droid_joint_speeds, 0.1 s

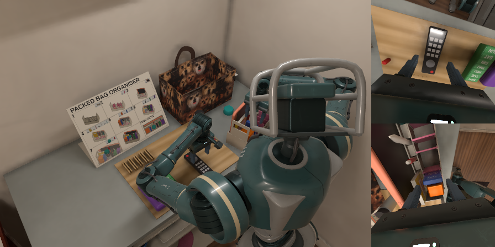R joints 80 70 -85 115 86 -87 -63, 397 -311 166, 0 1 -100, -95 -32 0, 63. L joints 57 11 -72 95 58 -103 80, 402 -11 90, 0 0 -100, -9 100 0, 71. Torso joints 432. Base. Camera -213 490 1102, 58 -40 -72, -56 -83 1

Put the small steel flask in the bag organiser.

[0.31, -0.06, 0.02, -0.03, 0.22, -0.23, 0.08, 0.42, -0.01, 0.00, 0.00, 0.00, -0.01, 0.01, 0.00, 0.35, 0.004, 0.000, 0.000, 0.00]
